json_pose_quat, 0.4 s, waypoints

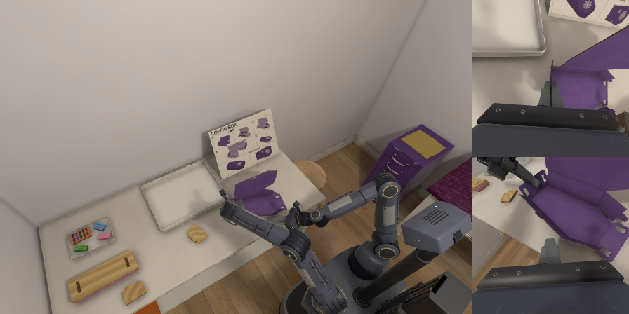R 469 124 69, 67 45 -59, 46 -88 -14, 0. L 645 257 86, 38 -43 -82, -32 -89 31, 1. Base. Camera 93 715 1319, 50 -41 -76, -61 -79 3
{"right": {"position": [0.469, 0.124, 0.069], "rotation": [0.170, -0.872, -0.180, -0.422], "gripper": 0.000}, "left": {"position": [0.645, 0.257, 0.086], "rotation": [0.196, 0.946, -0.123, 0.226], "gripper": 0.001}, "base": [0.000, 0.000, 0.000]}

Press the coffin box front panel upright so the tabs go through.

{"right": {"position": [0.494, 0.152, 0.050], "rotation": [0.168, -0.873, -0.171, -0.424]}, "left": {"rotation": [0.195, 0.946, -0.123, 0.227], "gripper": 0.000}}
